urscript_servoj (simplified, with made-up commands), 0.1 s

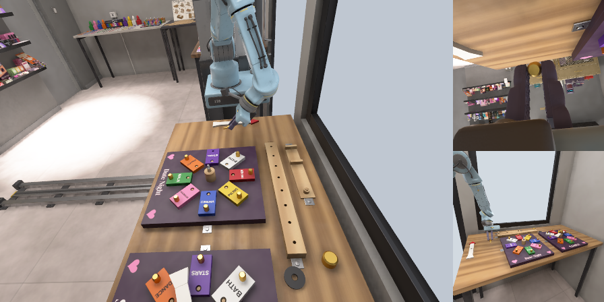R joints -6 45 17 117 -79 69 -34, 479 20 49, -4 -64 -77, 100 -7 0, 12. Torso joints 511. Base. Camera 1169 35 471, -78 -6 -62, 1 99 -10
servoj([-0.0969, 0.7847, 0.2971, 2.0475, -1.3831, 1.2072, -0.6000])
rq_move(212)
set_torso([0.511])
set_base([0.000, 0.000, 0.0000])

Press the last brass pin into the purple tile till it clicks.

servoj([0.1253, 0.7363, 0.4079, 2.0241, -1.2169, 1.0071, -0.6810])
rq_move(232)
